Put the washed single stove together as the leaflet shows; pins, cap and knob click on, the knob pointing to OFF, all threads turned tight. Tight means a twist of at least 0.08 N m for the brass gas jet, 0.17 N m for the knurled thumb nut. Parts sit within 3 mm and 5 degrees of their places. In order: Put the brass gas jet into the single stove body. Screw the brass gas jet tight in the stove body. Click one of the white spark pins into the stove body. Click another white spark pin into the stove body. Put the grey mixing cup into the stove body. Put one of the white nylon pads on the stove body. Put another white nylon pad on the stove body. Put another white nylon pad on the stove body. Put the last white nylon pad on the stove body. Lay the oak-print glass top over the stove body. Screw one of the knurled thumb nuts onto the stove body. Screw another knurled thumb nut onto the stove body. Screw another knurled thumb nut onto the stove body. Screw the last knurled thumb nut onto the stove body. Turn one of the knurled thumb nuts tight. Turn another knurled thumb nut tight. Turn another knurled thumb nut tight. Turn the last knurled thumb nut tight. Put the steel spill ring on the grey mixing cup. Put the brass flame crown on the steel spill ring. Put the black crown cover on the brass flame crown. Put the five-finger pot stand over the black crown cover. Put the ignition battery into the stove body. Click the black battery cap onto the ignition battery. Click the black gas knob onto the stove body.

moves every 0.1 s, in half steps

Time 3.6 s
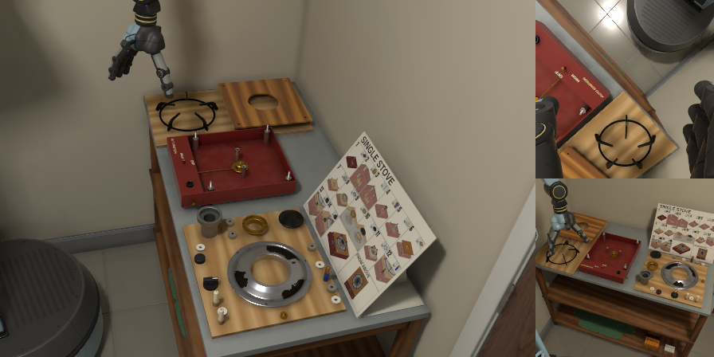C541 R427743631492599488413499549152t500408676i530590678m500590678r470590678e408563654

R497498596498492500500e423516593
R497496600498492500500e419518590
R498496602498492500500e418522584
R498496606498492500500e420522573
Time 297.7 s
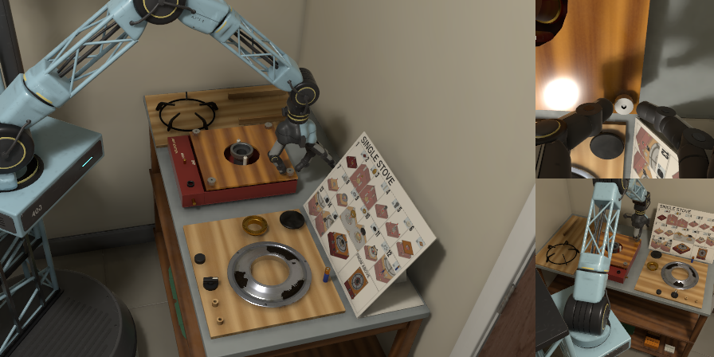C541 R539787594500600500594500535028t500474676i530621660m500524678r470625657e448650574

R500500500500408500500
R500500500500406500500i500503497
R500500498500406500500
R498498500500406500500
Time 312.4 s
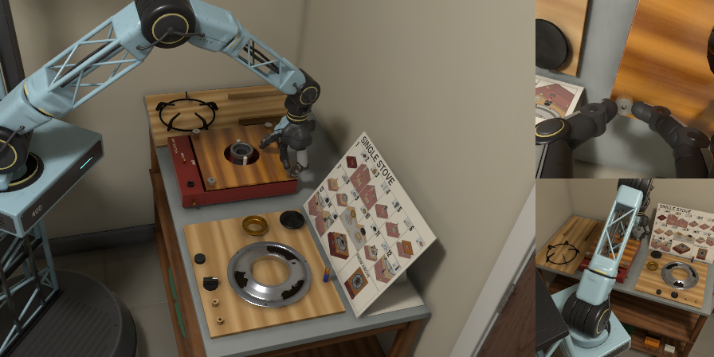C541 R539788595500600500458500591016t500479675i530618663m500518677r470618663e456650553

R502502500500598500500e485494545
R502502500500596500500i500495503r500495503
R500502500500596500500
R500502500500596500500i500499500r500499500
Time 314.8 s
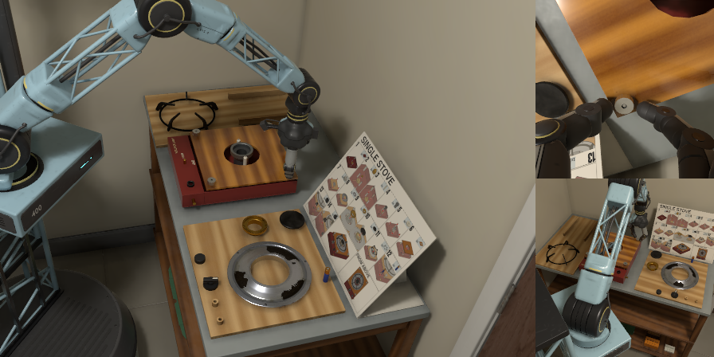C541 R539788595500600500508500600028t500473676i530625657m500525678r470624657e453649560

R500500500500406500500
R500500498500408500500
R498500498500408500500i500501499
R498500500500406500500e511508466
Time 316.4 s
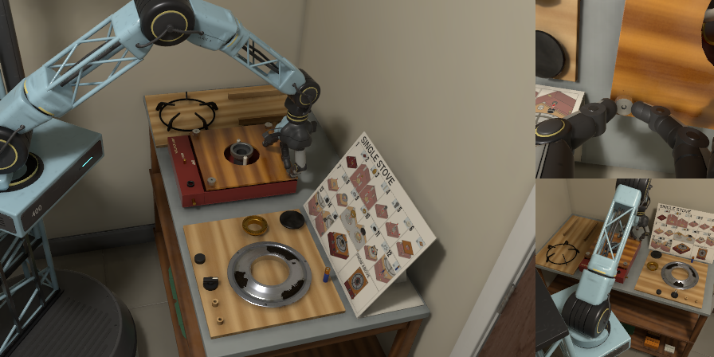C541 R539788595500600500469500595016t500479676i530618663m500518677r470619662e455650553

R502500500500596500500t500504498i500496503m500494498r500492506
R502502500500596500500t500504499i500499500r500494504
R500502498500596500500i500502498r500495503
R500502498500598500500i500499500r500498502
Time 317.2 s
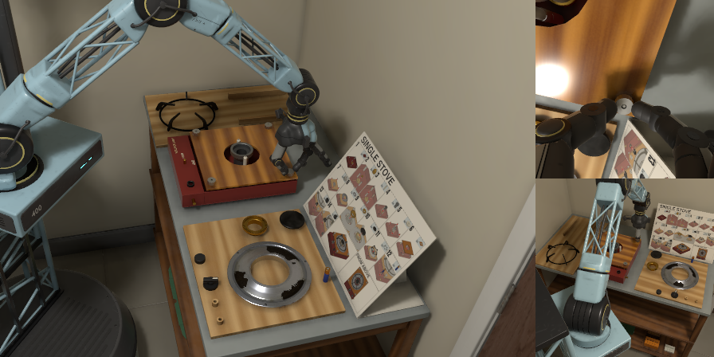C541 R539788594500600500592500539016t500479676i530612667m500518678r470612667e449649571

R500502500500576500500t500502499m500496499r500502499
R500500500500538500500t500501500m500499500r500499501
R500498498500510500500t500499500i500501500m500501500
R500498500
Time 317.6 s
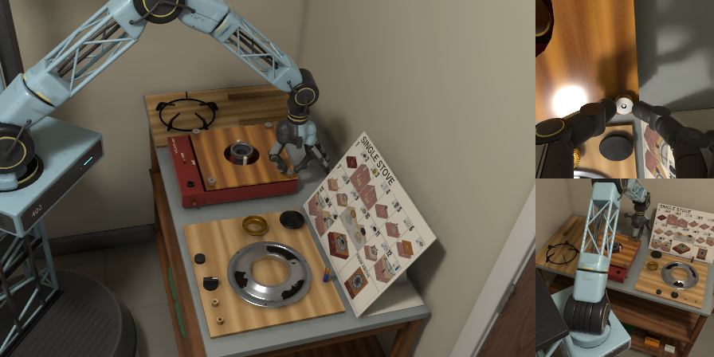C541 R539788594500600500599500514018t500478676i530613666m500519678r470612667e448650575

Rt500499500m500501500
Rt500499500i500500499m500502500
Rt500496500i500501499m500504500
Rt500495500i500500499
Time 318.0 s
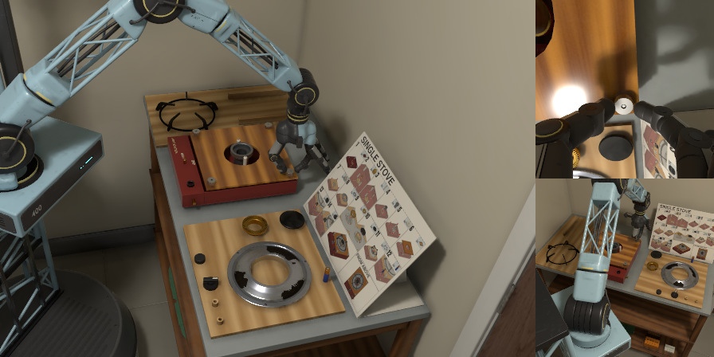C541 R539788594500600500599500514023t500475676i530613666m500522678r470612668e448650575

Rt500497500i500501499r500501499
R500500498500488500500i500506496m500502500r500506496
R500500500500450500500i500509493r500509492
R500500500500418500500i500508494r500510492
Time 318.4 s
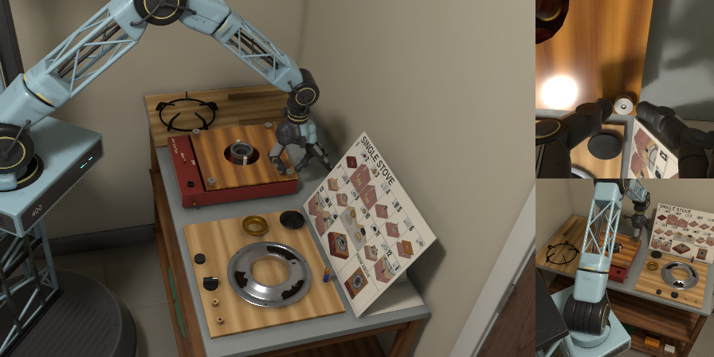C541 R539788595500600500592500539028t500473676i530620662m500524678r470615665e449650573

R500498500500406500500i500504496r500509492e511498468
R498498500500404500500i500505496
R498500500500404500500i500505496r500508493
R500500498500406500500r500506494
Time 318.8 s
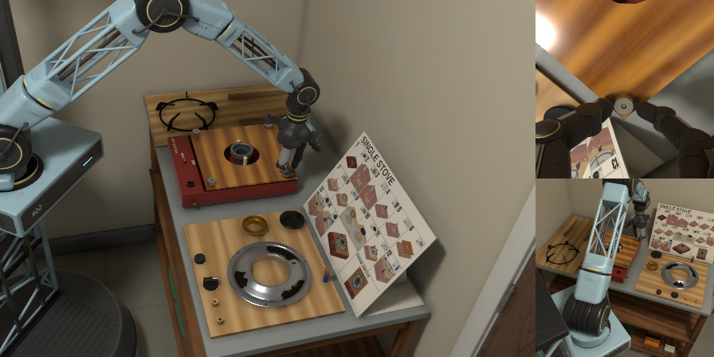C541 R539788595500600500543500590028t500473676i530623659m500524678r470621660e451649565

R500500498500408500500r500505496
R498500500500406500500r500502498
R498500500500406500500
R500500500500406502500
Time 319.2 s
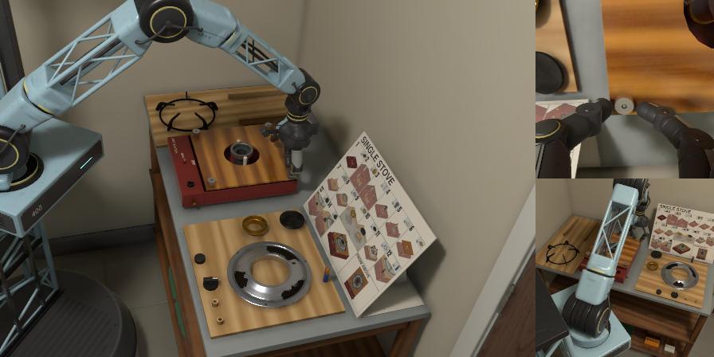C541 R539788595500600500473500596028t500473676i530625657m500524678r470624657e454649556

R500500500500406502500
R500502498500408500500e511506466
R498502498500408500500
R498502500500406500500
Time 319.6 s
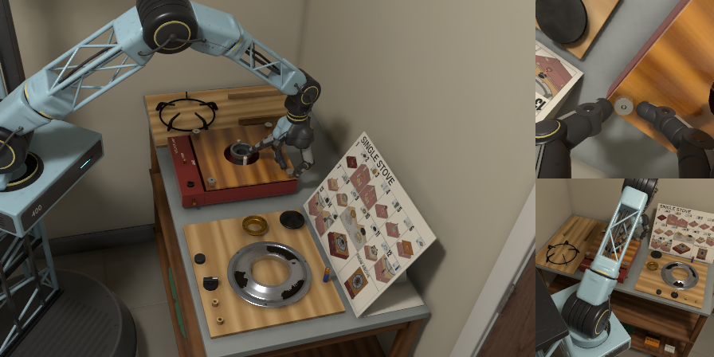C541 R539788595500600499416500554028t500473676i530625657m500524678r470624657e457651548

R500502498500410500500t500502500m500499500
R500500498502436500500t500505500m500496500
R500500500502470500500t500505500
R500500500500522500500t500505500m500496500
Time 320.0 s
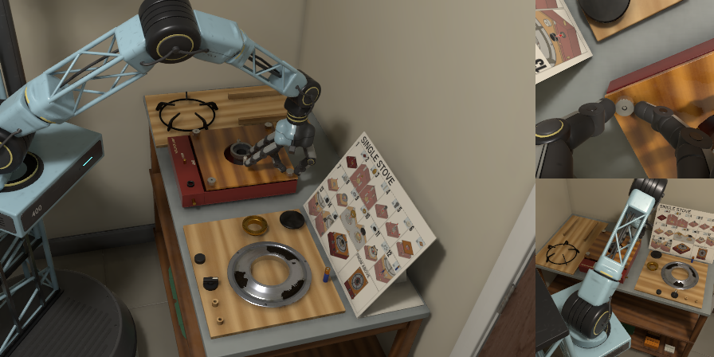C541 R539788594500600500402500520021t500477676i530625657m500521678r470624657e460653541

R500500502500568500500t500505500m500495500
R498500502500592500500t500503499i500499501m500496499
R500500500500596500500t500507497i500496504m500490496r500495504
R500500500500596500500t500511495i500493506m500484493r500493506e485490547
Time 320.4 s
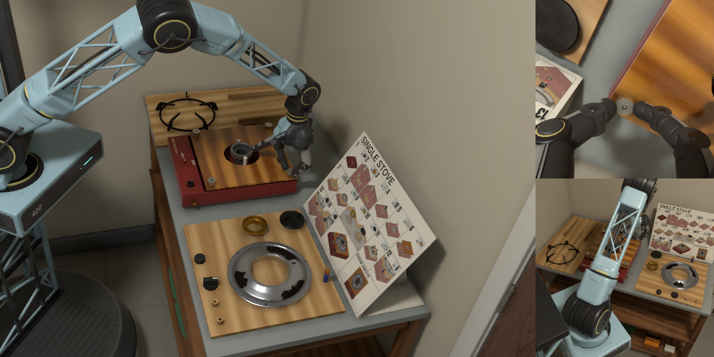C541 R539788594500600500436500577018t500479676i530623659m500520678r470622659e457651548

R500500500500596500500t500510496i500492507m500486494r500492506
R500500500500598500500t500505498i500492506m500493497r500492506
R500500500500598500500t500503499i500498502m500496499r500492506
R500500500500596500500i500501499r500493505
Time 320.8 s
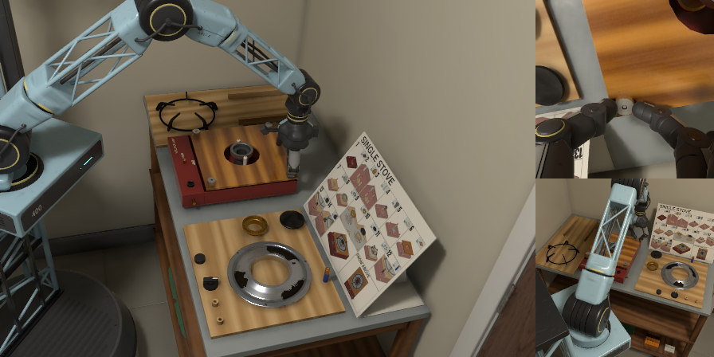C541 R539788594500600500506500600017t500479675i530614666m500519677r470612667e454650558

R500500500500596500500i500500499r500497502
R500500500500596500500
R500500500500596500500t500504499i500498501m500494499r500501499e485502549
R502502500500596500500i500498502
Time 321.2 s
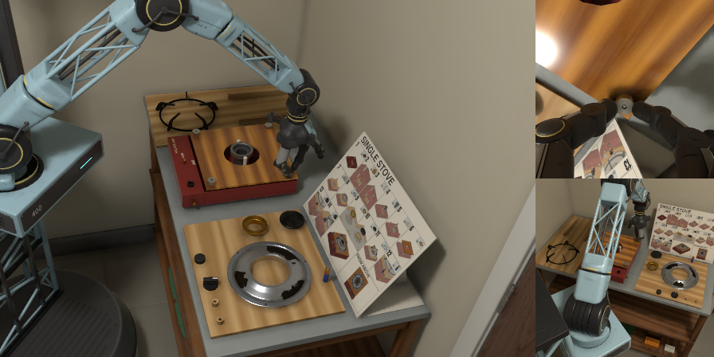C541 R539788594500600500572500570017t500479676i530613666m500519677r470611668e451649567

R500502500498596500500
R500502498498596500500
R500498500500578500500t500503499i500499500m500497499
R500492500500538500500t500501500i500501499m500499500
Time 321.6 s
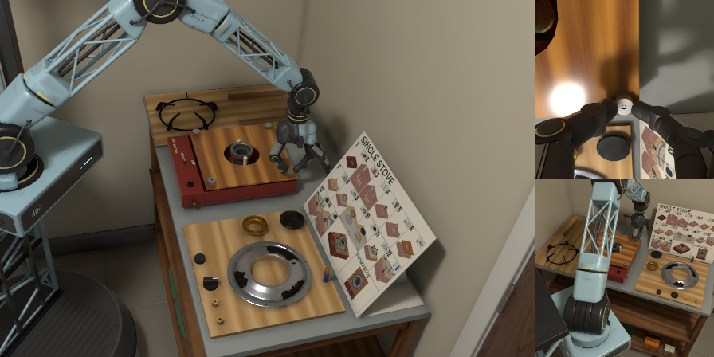C541 R539788595499600500599501515015t500480675i530611667m500518677r470611667e448650575

R500492498500490500500t500499500m500501500
R500496500500444500500t500498500
R500498500500414500500t500494500i500506495m500506500r500506496
R500500498500404500500i500509493m500506500r500510493
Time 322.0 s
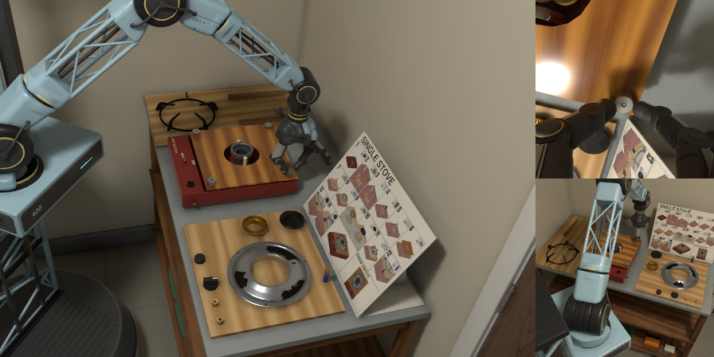C541 R539787595500600500582501557021t500477675i530615664m500521677r470614665e449649571

R500500498500404500500i500509493r500511492
R500502500500406500500i500507495r500507494e513498466
R498502500500406500500r500504496
R498502500500422500500
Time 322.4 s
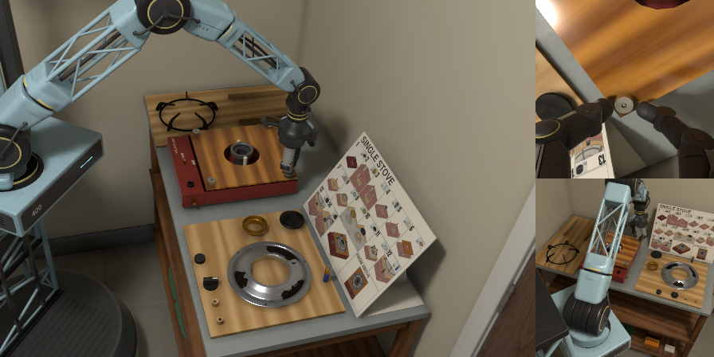C541 R539787595500600499525501597027t500474675i530624657m500524678r470623658e452649563

R500500498500454500500i500501499r500502498
R500500500500480500500
hold
hold
hold
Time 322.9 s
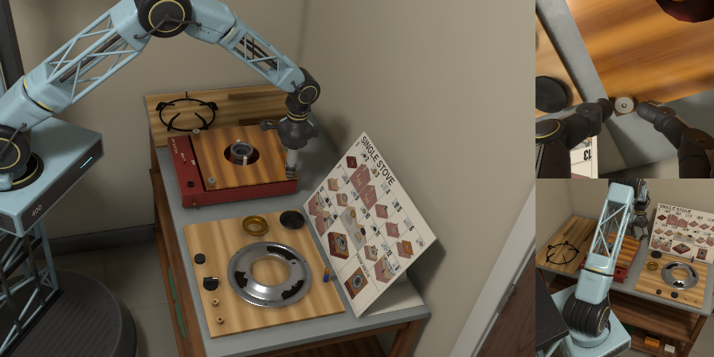C541 R539787595500600499511501599027t500474675i530625657m500524678r470624657e453649560

hold
R498498500502500502500
Rt500501500m500499500
Rt500504500m500496500
hold
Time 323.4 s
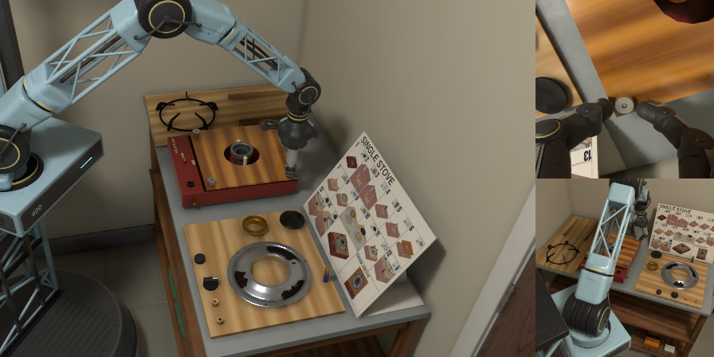C541 R539787595499600500511500599025t500475675i530625657m500523678r470624657e453649559

Rt500504500m500496500
Rt500504500m500496500
Rt500504500m500496500
Rt500504500m500496500
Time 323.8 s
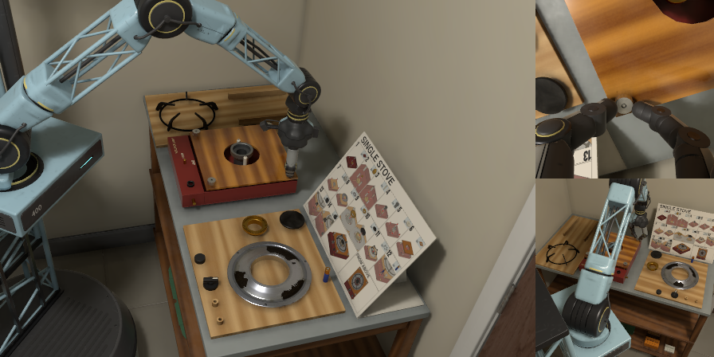C541 R539787595499600500511500599016t500480675i530625657m500518678r470624657e453649559

Rt500504500m500496500
Rt500504500m500496500
Rt500504500m500496500
Rt500504500m500495500
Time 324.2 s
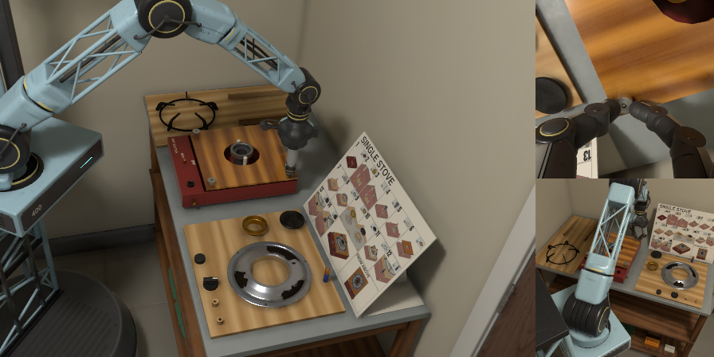C541 R539787595499600500511500599009t500483676i530625657m500515678r470624657e453649559

R500502500t500504500m500495500
Rt500504500m500494499
Rt500505500m500493499
Rm500493499
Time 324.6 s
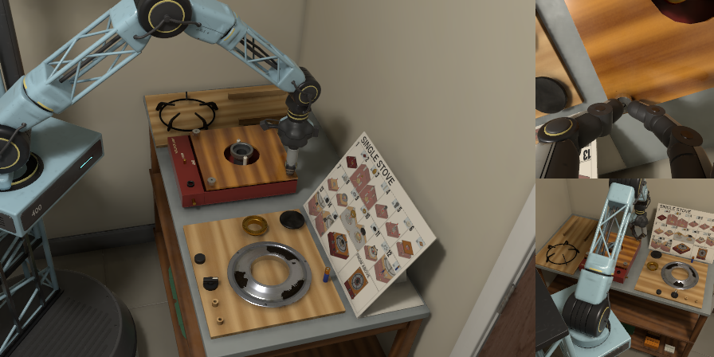C541 R539787595499600501511500599003t500487676i530625657m500513679r470624657e453649559

Rt500501500m500497499
Rt500511495i500496503m500481491r500497503
Rt500521488i500493506m500466480r500495505
Rt500528483i500493506m500456471r500492506
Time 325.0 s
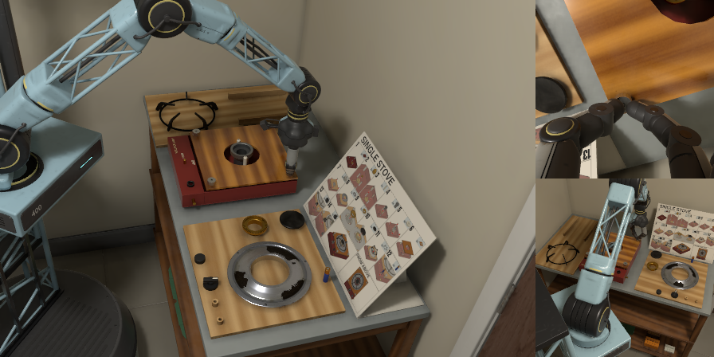C541 R539787595499600501510499599002t500487676i530620661m500512679r470621660e453649559

R500512498500504500500i500492506r500492506
R500518498500512500500i500492506r500492506
R500522498498530500500i500492506r500492505
R500524498498550502500i500492505r500492505
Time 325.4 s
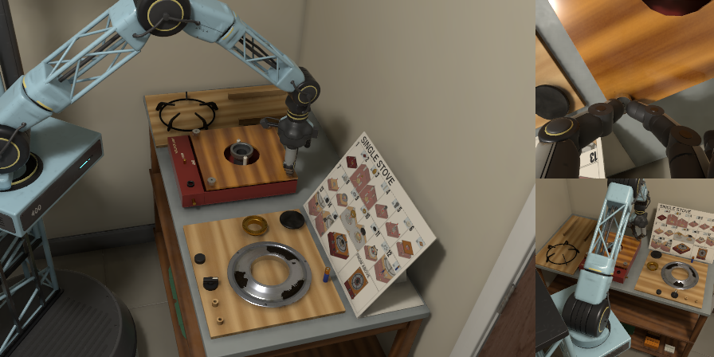C541 R539787595500600500526500597002t500487676i530611668m500512678r470610668e453649561

R500524498500564502500i500492505r500492505
R499524496500568502500i500492505r500492505
R497524496498568502500i500492505r500492505
R498524498498566502500i500493504r500491504e494512539
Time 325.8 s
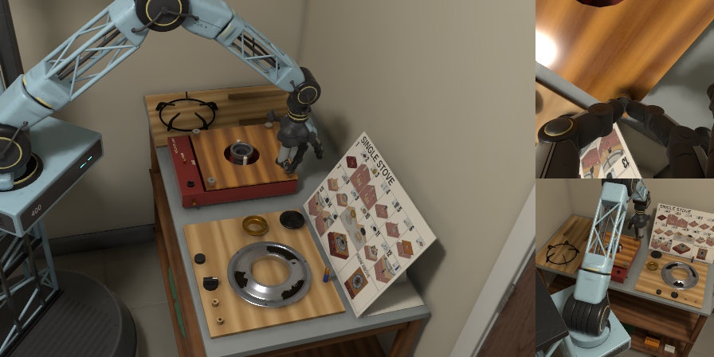C541 R539787595499600501569500572002t500487676i530601674m500512678r470601673e451649566

R498524498498564500500
R496524499498562500500r500495502
R495524497498556502500
R496524499500550502500
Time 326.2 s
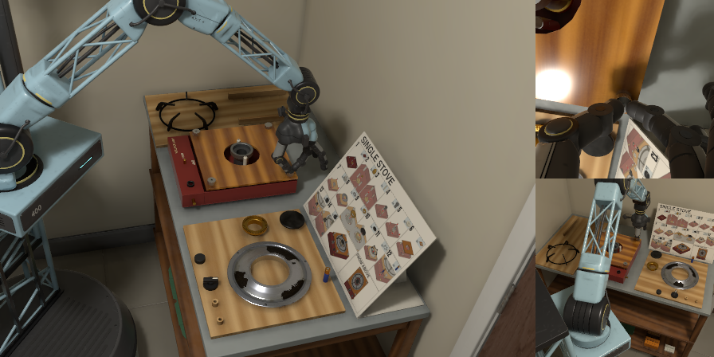C541 R540787595500600501593500537002t500487676i530598675m500512678r470595676e449649572

R496524499500540502500
R496524499498532502500
R496524499498526502500
R496524499498520502500
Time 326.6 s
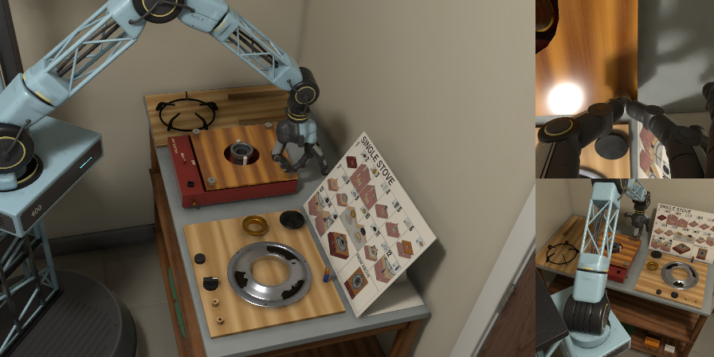C541 R540787595500600501598500518002t500487676i530598675m500512678r470595676e448650575

hold
R496524499500506502500
hold
hold
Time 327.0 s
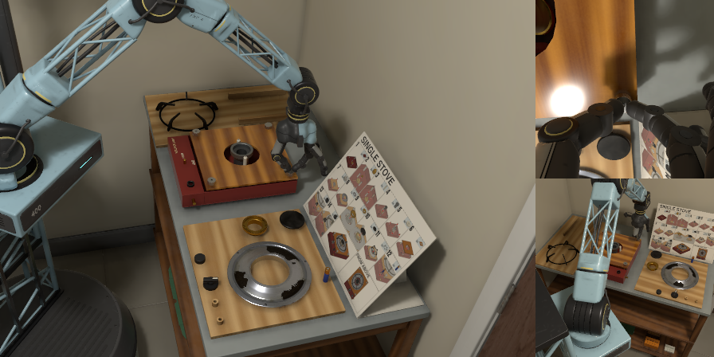C541 R540787595500600501599499516002t500487676i530598675m500512678r470595676e448650575

R496516499t500525486i500502499m500461475r500503499
R496510499t500510493i500512493m500480488r500513493
R496506499t500493499i500516490m500504498r500525485
R496502499500498502500t500487501i500522484m500513500r500520487
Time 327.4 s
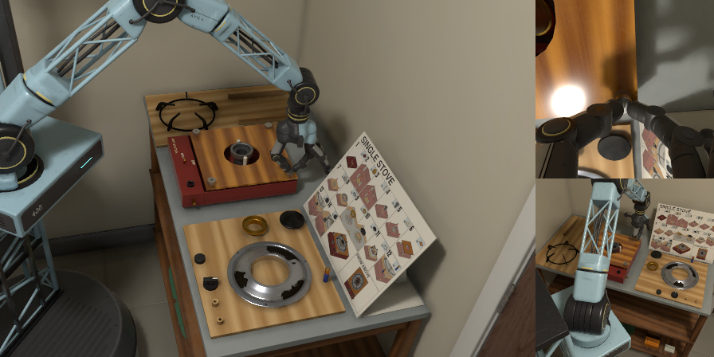C541 R539787595500600501599500516005t500486674i530611668m500513677r470613666e448650575

R496500499500464502500t500484502i500517487m500514501r500515489
R500498500500426500500r500509493
R502500500500408500500t500495501m500504501
R500502500500406500500t500499500
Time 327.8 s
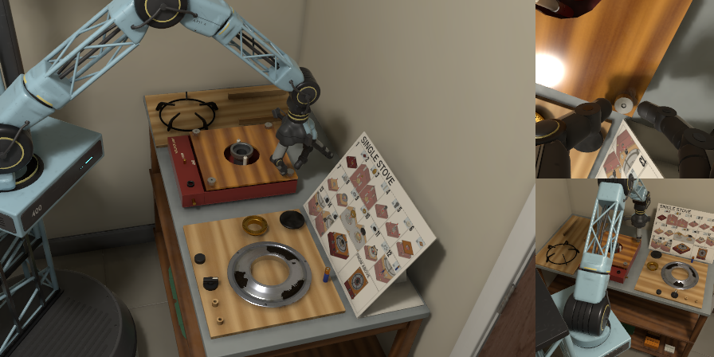C541 R539787595499600500576500566030t500472676i530625657m500526678r470625657e450649569

R498502500500406500500t500501500m500499500e513500466
R498502500500404500500
R500502500502412500500
R500502498502442500500
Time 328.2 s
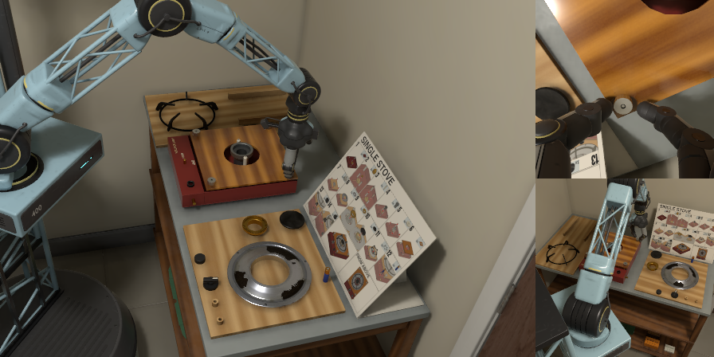C541 R539788595499600501518500598029t500473676i530625657m500525678r470625657e453649561

R500500498500472500500
R500500500500490500500
R500500500
hold
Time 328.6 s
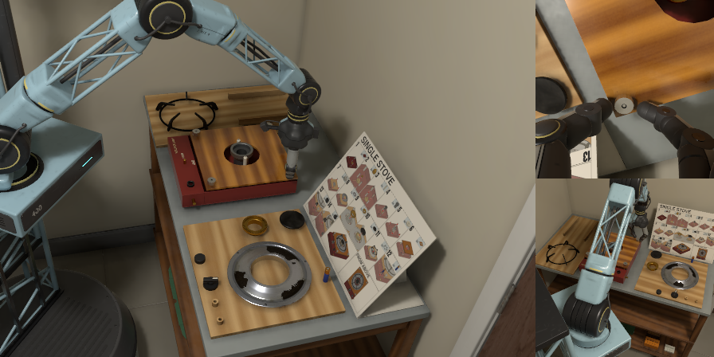C541 R539788595499600501510500599029t500473676i530625657m500525678r470625657e453649559

hold
R498500502
R498500502498500498500t500502500m500498500
Rt500506500m500495500
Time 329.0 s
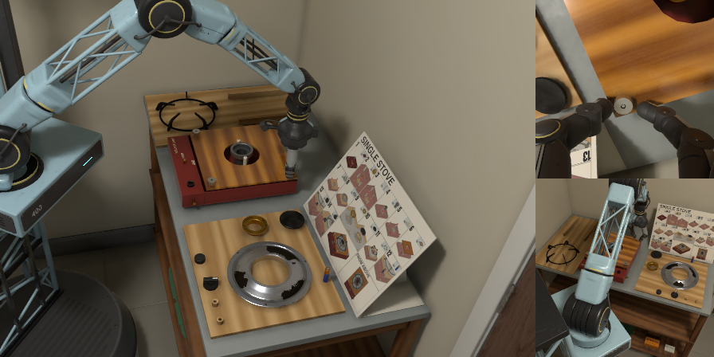C541 R539787595500600500511500599027t500474676i530625657m500524678r470625657e453649560

R500500500500500500500m500495500
Rt500505500m500495500
Rt500506500m500495500
Rt500501500m500495500
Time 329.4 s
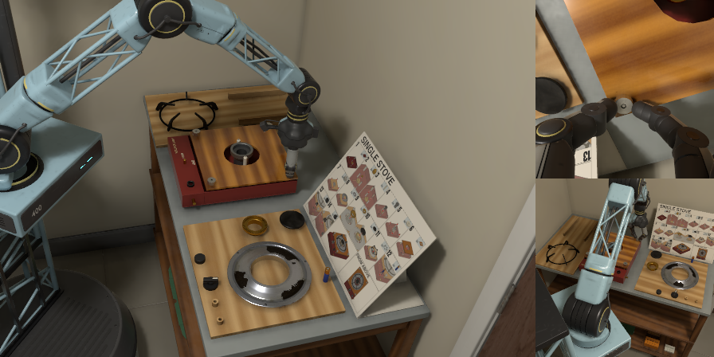C541 R539787595500600500511500599016t500479676i530625657m500518678r470625657e453649560

Rm500495500
Rt500506498i500499500m500492497
R498502500t500507498i500497502r500498502
R498508500500504500500t500508498i500496504r500497503
R500512500500512500500m500494498
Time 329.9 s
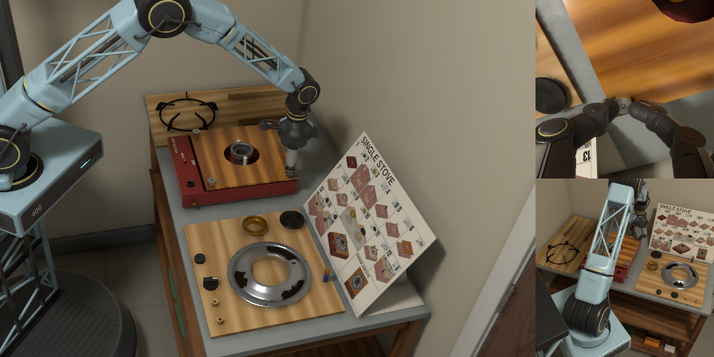C541 R539787595500600500512500599010t500482676i530622659m500514677r470623658e453649560

R500516500500530500500t500506498i500495504m500493498r500497502
R500518498500550500500t500507498i500497502m500492498r500498502
R500518498500562500500i500498501m500491497r500497502
R500518498500568502500t500507498i500497502m500490497r500495504e494508537
